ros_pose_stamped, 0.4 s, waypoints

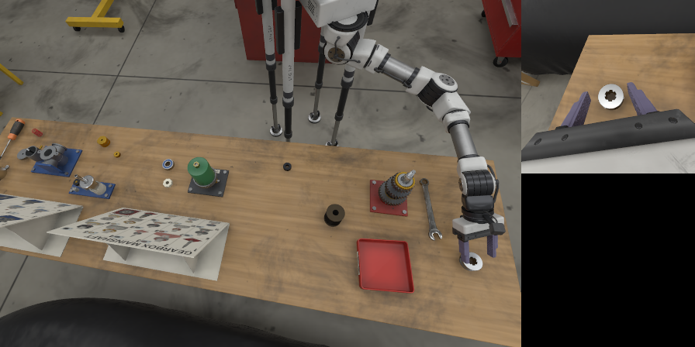R 1017 83 857, 76 -8 -64, -12 -99 -1, 67. Base. Camera 943 -468 1715, -43 5 -90, 32 94 -10
pose: {position: {x: 1.0172, y: 0.0826, z: 0.8574}, orientation: {x: 0.904, y: -0.055, z: 0.423, w: 0.021}}
gripper: {position: 0.0669}
base: {forward: 0.0000, left: 0.0000, turn_left: 0.000}

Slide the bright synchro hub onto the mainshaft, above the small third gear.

pose: {position: {x: 1.0264, y: 0.0817, z: 0.8190}, orientation: {x: 0.903, y: -0.056, z: 0.426, w: 0.019}}
gripper: {position: 0.0639}
